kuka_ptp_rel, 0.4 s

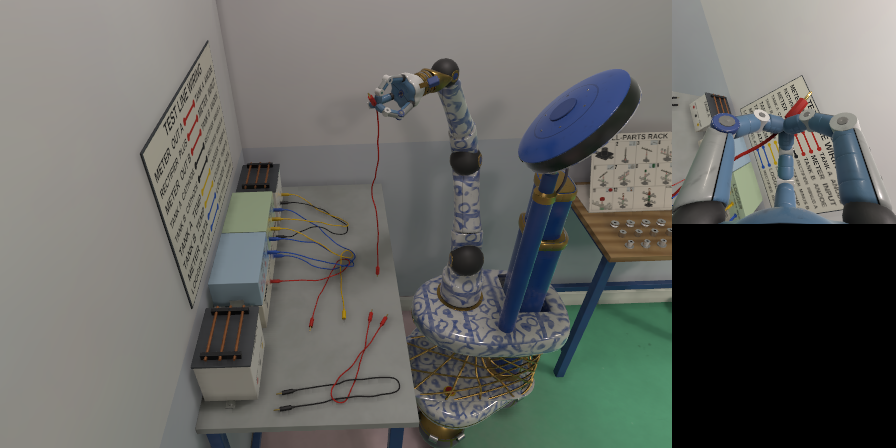R joints -91 -24 -32 46 -24 64 58, 384 108 640, 77 63 -4, 56 -66 50, 0, tips 0 -7 133, 7 4 130, -6 6 134. Torso joints 289. Base. Camera 474 1165 1134, 1 -78 -63, -100 1 -3

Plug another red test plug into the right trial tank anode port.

PTP_REL {A1 5.62, A2 0.57, A3 -0.15, A4 -2.35, A5 -3.71, A6 17.90, A7 1.18}
